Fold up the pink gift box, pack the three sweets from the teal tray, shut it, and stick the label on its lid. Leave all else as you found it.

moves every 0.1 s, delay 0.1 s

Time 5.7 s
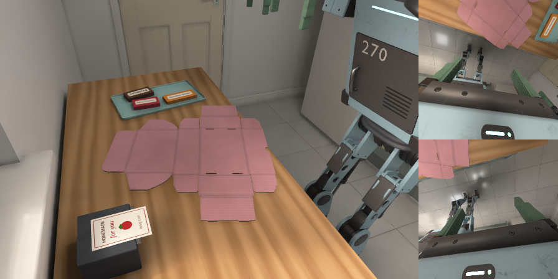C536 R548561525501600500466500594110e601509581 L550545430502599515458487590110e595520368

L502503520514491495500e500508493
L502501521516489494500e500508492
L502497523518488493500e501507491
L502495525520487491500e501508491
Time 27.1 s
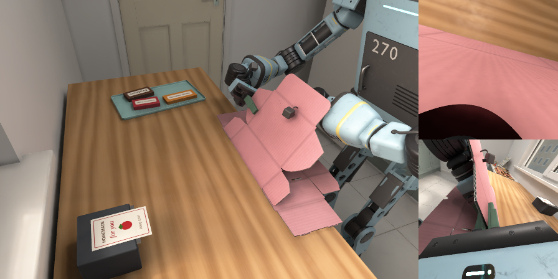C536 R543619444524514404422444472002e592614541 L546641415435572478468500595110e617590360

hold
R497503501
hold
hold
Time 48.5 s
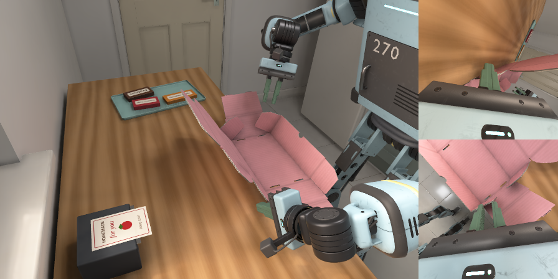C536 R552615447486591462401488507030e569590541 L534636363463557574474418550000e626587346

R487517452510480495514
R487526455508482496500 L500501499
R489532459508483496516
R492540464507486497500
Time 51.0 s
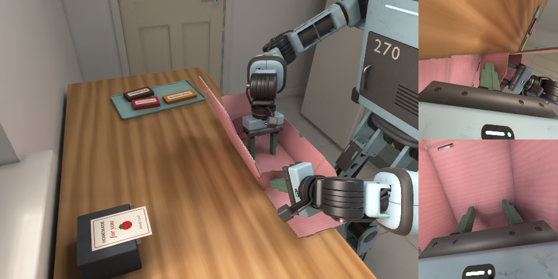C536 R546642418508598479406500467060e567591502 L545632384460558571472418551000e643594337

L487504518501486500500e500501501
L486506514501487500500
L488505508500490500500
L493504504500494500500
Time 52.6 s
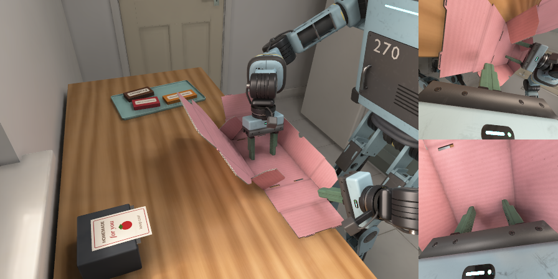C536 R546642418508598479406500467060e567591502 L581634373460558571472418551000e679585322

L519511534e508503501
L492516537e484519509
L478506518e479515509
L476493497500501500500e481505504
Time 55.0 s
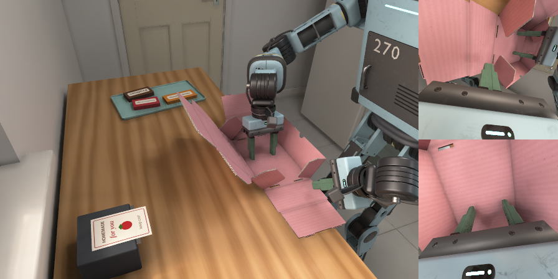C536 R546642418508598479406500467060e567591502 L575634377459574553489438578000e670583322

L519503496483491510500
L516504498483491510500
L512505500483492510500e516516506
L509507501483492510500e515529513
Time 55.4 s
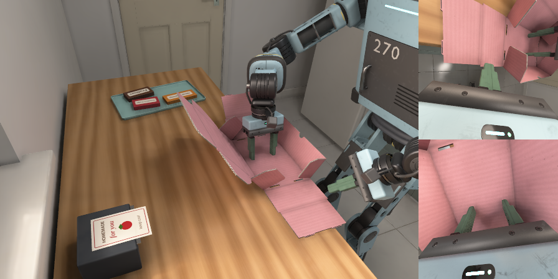C536 R546642418508598479406500467060e567591502 L583635377442577526486459590000e679583321

L506512504482491510500e513541523
L504516506481490511500e513550533
L501522504480489512500e513552539
L496531500479488512500
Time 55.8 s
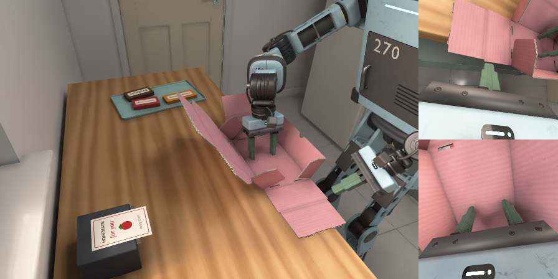C536 R546642418508598479406500467060e567591502 L586641379429570497479482596000e685603334

L493532498480490511500
L496520499488495506500
L498508500
hold
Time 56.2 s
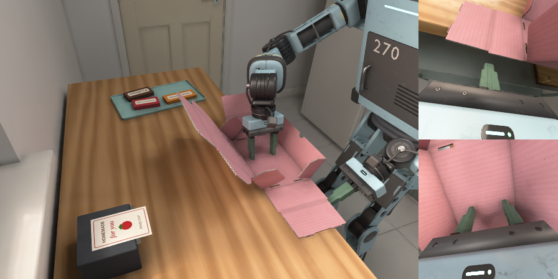C536 R546642418508598479406500467060e567591502 L585651379422557474469500595000e687613344

hold
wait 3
L499502499
hold
hold
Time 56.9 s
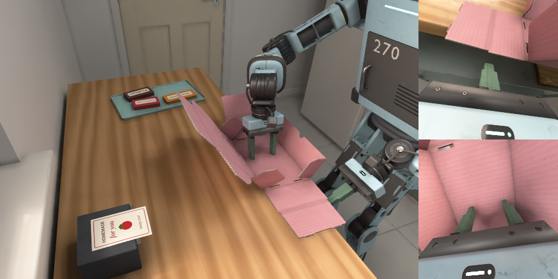C536 R546642418508598479406500467060e567591502 L585651379422557474469500595000e686614344

L496500499
L480500494
L466499490
L475493490
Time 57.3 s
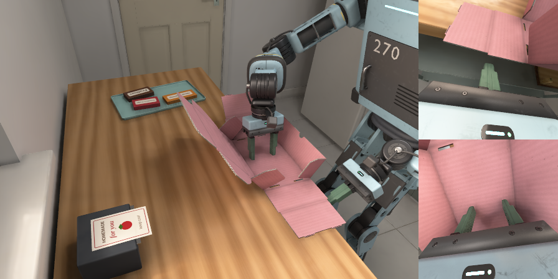C536 R546642418508598479406500467060e567591502 L577651377422557474469500595000e681614345

L493486493
L500481495e497492491
L500478497e495492492
L498475501e493495495
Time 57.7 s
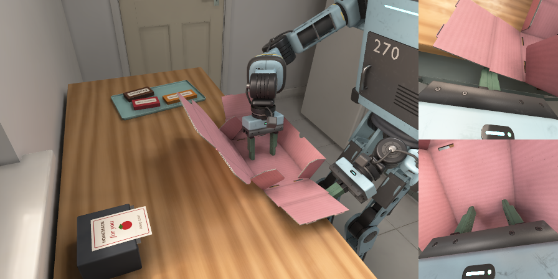C536 R546642418507597479405500467060e567591502 L576643375422558474469500595000e679612342

L497472505e490498499
R501511501500500500500 L495472511e485502504
L493474517e480506509
L491479523e477510515
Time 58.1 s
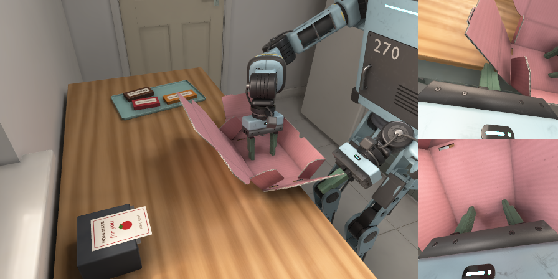C536 R546642417507597479405500467060e567591502 L574631379422558474469500595000e673612343

L491484526e476511519
L492490523e479509518
L493496518e485507515
L496499510
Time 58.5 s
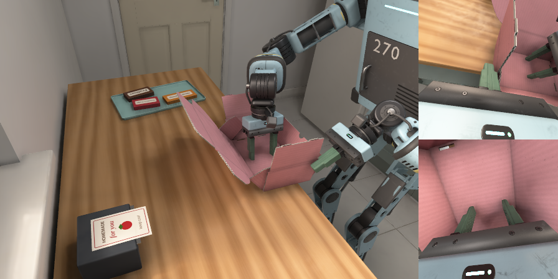C536 R546642417507597479405500467060e567591502 L571626388422558474469500595000e664616350

L499501501
L504506485
R501510501 L509512471
R501502501 L511519468
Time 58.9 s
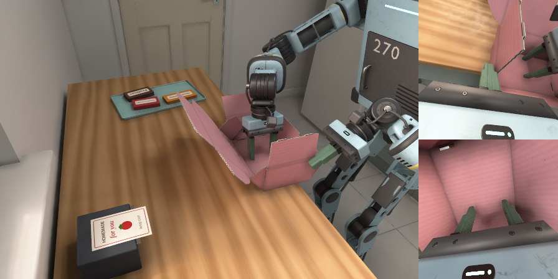C536 R546642417507597479405500467060e567591502 L572627386422557474469500595000e669614346

R501489503501500500513 L513525473502500499500e529486479
R498466510506500502500 L517520478512504495500e529474470
R493449519512501504521 L521511481523507491500e529458460
R492453528512501504500 L519505483526508489500e522448459
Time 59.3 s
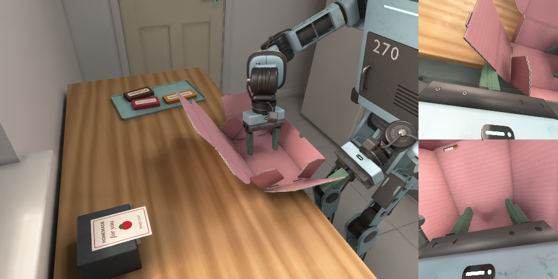C536 R545632421505599485405500467079e563584502 L578636374425564485472490596000e682603333

R491462535510501503522 L513503484525508489510e516449466
R490476538507500502500 L507501486523507490509e509455474
R489490536504500501500 L502498486519506492500e503463481
R489500534 L500498486517505493500
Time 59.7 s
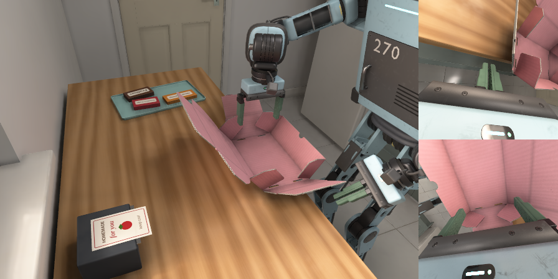C536 R541617435500600498405500468109e560578511 L584637367435574518478460589008e687583321

R490501531502500500500e497493528 L499497486516505493508
R494502521e497492519 L495497486516505493500e495494497
L490495488517505493500e491508502
R500501500 L488494490518506493500e487518507
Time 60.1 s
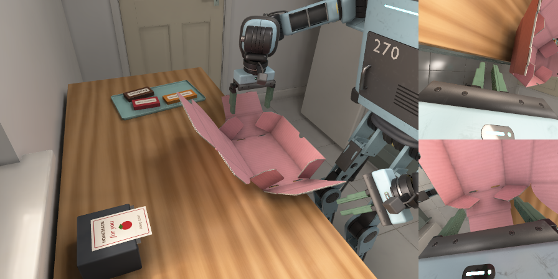C536 R537617446500600500405500468109e559576519 L582635361444573540479441578016e684580320

L476494491516505494504e474525511
L456492492513504495500
L458495496509503496500
L478497499
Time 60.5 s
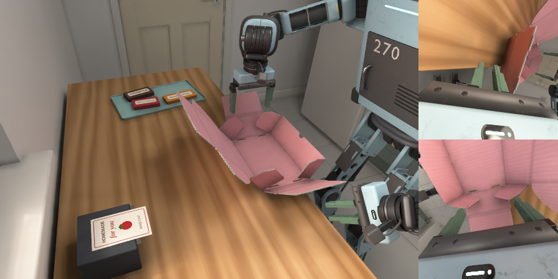C536 R537617446500600500405500468109e559576519 L568631357453565559479427565020e668590325

L496500499
hold
L501501500
hold
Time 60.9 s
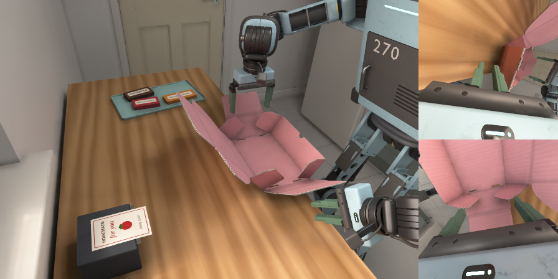C536 R537617446500600500405500468109e559576519 L565631356454565561479426564020e667590325

hold
R500501500 L501501501
hold
hold
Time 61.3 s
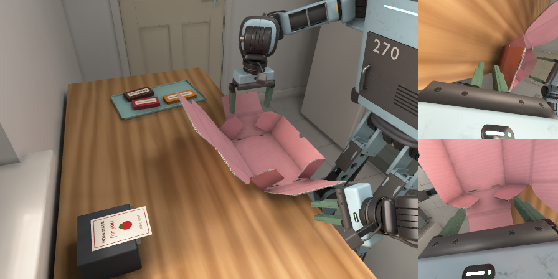C536 R537617446500600500405500468109e559576519 L565631356454565560478426564020e667590325

hold
R501508501500501500500
R502514502
R501514501500501500500
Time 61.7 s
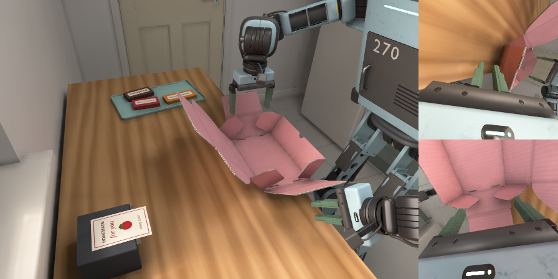C536 R538620446500600500405500469109e560577519 L565631356454565560478426564020e667590325

R500510500
R502508500
R504509502500500499491
R505510502
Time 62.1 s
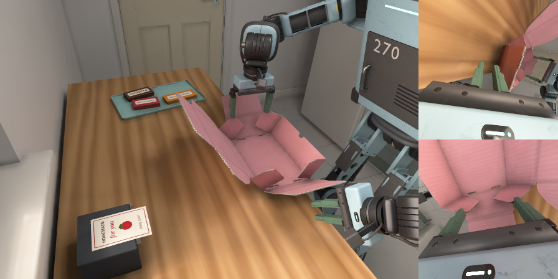C536 R538622446498600499405498470108e560578520 L565631357454565560478426564020e667590326

R505512502501500498471
R504513501
R502514499501499499468
R504516494
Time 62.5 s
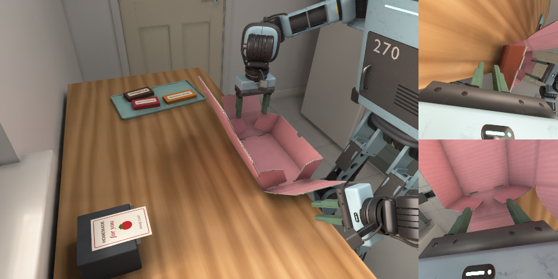C536 R539623447499600500405499470070e560579521 L566631357454565560478426564020e667590326

R505516489500500499467 L498497502501501500504
R505517487 L492481513503501501500
R505517489500500499492 L486465527506501502514
R504516494501500499500 L483465543507501502500
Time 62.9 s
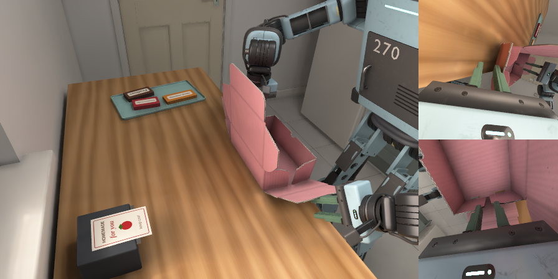C536 R541626442499600499405499470023e561581516 L564625360454563563480424561031e664590326

R503515497 L481474553507501502521
L480490559507500502500
L480503556507500503500e478516518
L487506536
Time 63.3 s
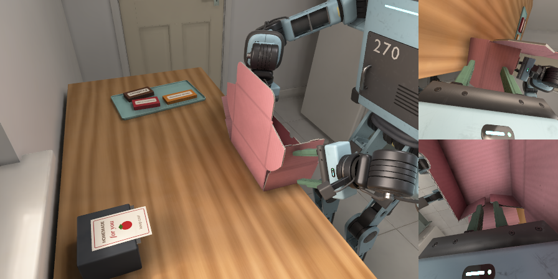C536 R542627440499600499405499469023e561581515 L555617384453554570483417553058e655595332

L495501512
hold
L499501501
hold
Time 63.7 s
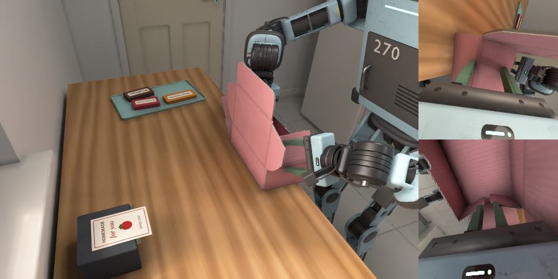C536 R542627440499600499405499469023e561581515 L553618390452552571484415551059e654596333

L497503502496499499508
L491509505484496498500
L486514506472493498500
L486517505467492499500
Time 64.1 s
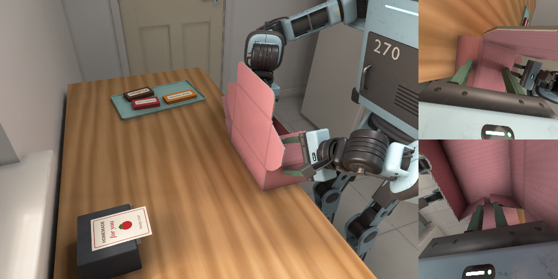C536 R542627440499600499405499469023e561581515 L550622391449570550478434572067e648592333

L488518503467493499500
L492517500467494499500
L495516498467495499492
L498514497469497498500
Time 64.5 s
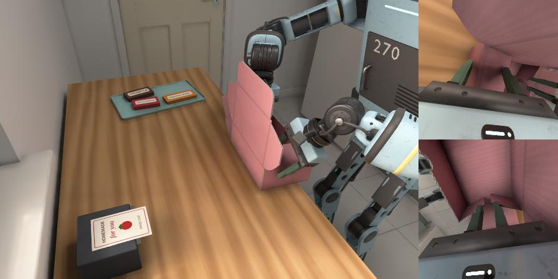C536 R542627440499600499405499469024e561581515 L547628392448585512472470591062e636590339

L499513496473499497488
L500514495481499496500
L501514494489500496490
L502510491495500498500
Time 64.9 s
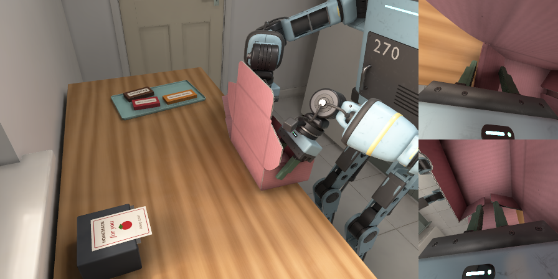C536 R542627440499600499405499469024e561581515 L548634390452587485470500595040e629590345

L502505491499500499482
L502502491
L501498493500500500481
L500498494
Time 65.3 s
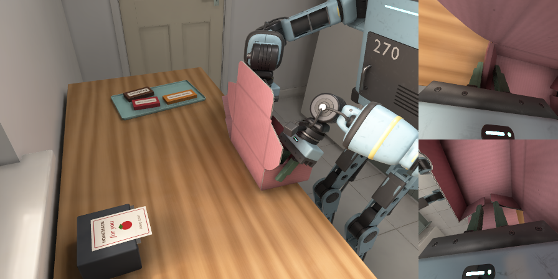C536 R542627440499600499405499469023e561581515 L549634388452586487471499596020e631590343

hold
hold
L499502498
L499507497
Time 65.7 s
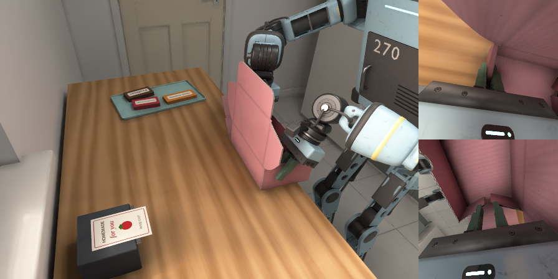C536 R542627440499600499405499469024e561581515 L549634387452587486471500596009e631589343

L499513496
L500520495
L500527495
L500530495e504508503
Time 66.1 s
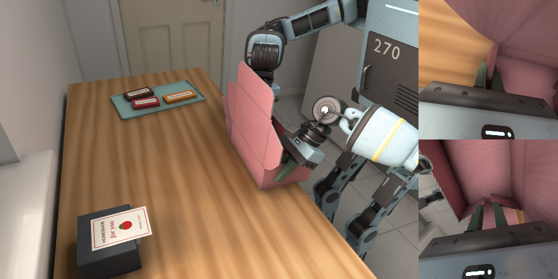C536 R542627440499600499405498470024e561581515 L549637387451586486472500596010e632591343

L500528496e503507503
L500524496
L500526496
hold
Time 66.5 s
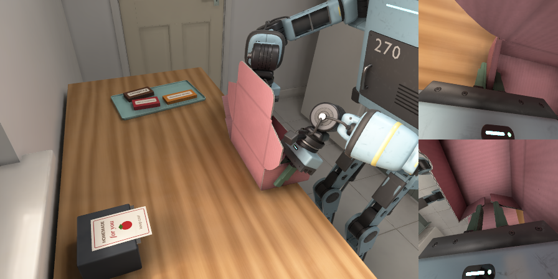C536 R542627440498600499405498470024e561581515 L549640387452587486471500596010e632591344

L500526497499498500503
L499526497
L498526498499499501500
hold
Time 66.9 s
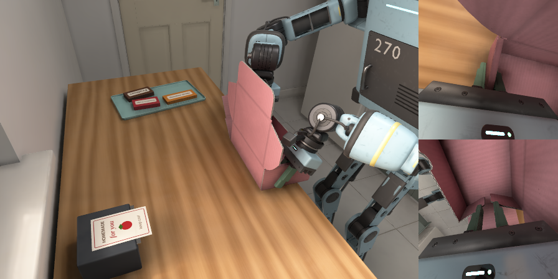C536 R542627440498600499405498470024e561581515 L549641387455588487471500596013e631591344

hold
R497502499500500500500 L497502499500500500500
hold
hold
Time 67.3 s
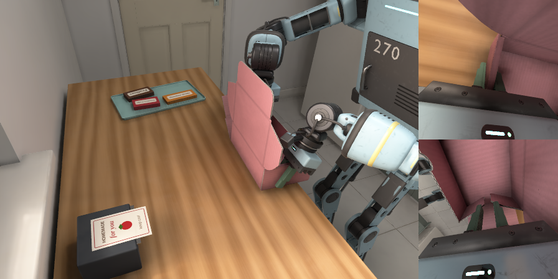C536 R541627440498600498405498470024e561582515 L549641387458590488471500596013e631591344

hold
hold
R499498501501500499496 L496507500498501504500
R500491504500501498487 L493510500498502506487
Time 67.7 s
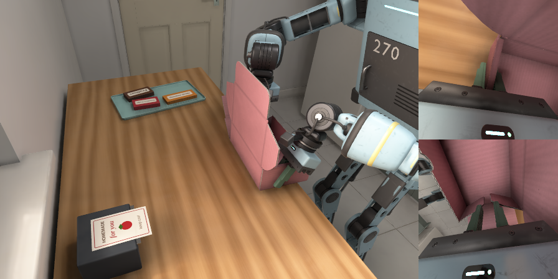C536 R541625440499600499405498470015e561581515 L548640387453587486472500596011e631591344

R504481518497508496500 L495513500499501505500
R506474534494516493497 L497516499
R502478540491521490500 L497516499499500502500
R496486539490523489500
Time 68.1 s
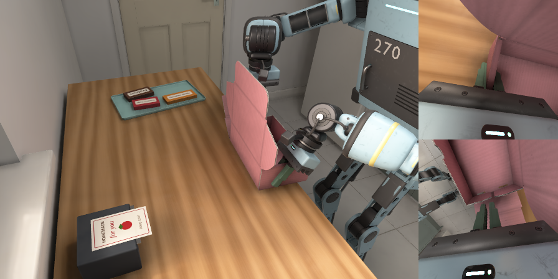C536 R543616452506599489401505490007e562580529 L547640387452587486473500596009e631591344

R492491536490524488500
R491492534489525488493
R492495531489525488500
R492497529490524488500
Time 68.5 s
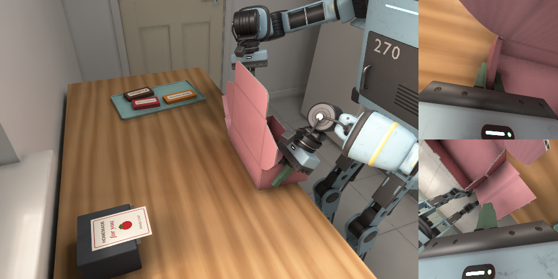C536 R540612468515594469406524525000e569582549 L547640387452587486473500596009e631591344

R491500525490524488500
R490502522490525489507e520499532
R489506521490525489500
R488509519489524489508
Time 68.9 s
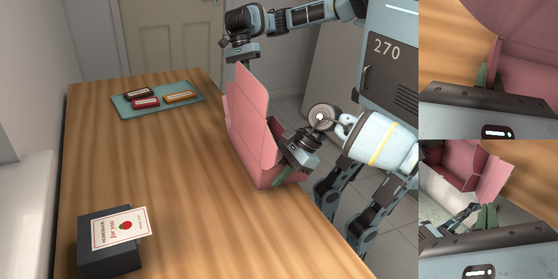C536 R536612480515583446431547554009e577582563 L547640387452587486473500596009e631591344

R487513516489524489500
R487516512490524489505
R487523504490524489500
R486531495490524489506
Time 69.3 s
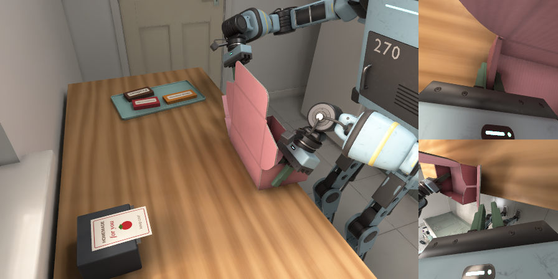C536 R531620483505572430463566565020e586584571 L547640387452587486473500596009e631591344

R487540485491520491500
R489539476493515493504
R497505468493509495500
R505468461493503497514
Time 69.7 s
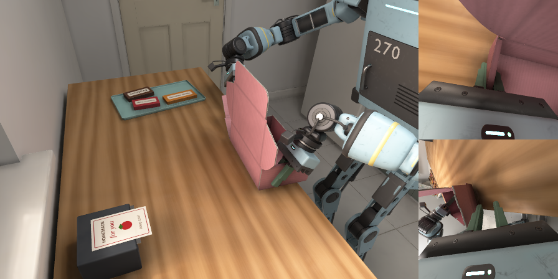C536 R529629474497564423483576563024e588593566 L547640387452587486473500596009e631591344

R510460453493500498500e486499486
R513475444493500498521
R514492437493500498500
R512507439496500499515
